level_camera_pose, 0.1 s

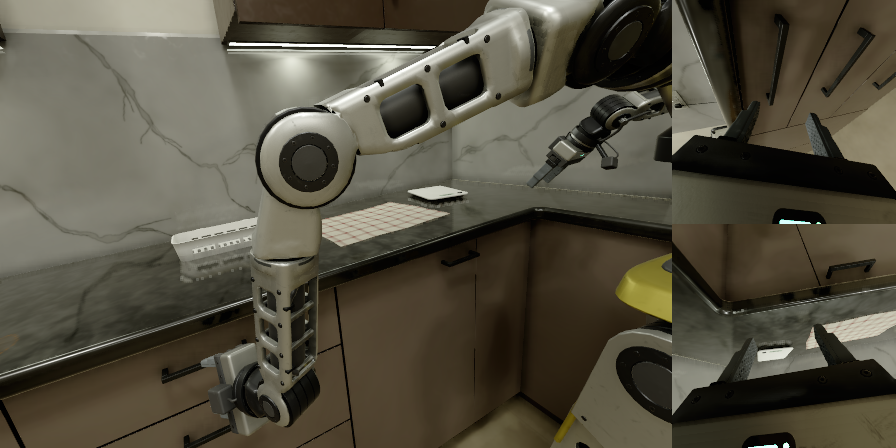R 544 178 845, -38 76 52, -83 -2 -56, 80. L -247 378 426, -75 39 54, 19 90 -38, 65. Camera 1139, -3 27 96, 99 11 0
R636544461462576552417498444080 L438594356425539554519590462065

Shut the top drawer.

L441592350425539554519590462080
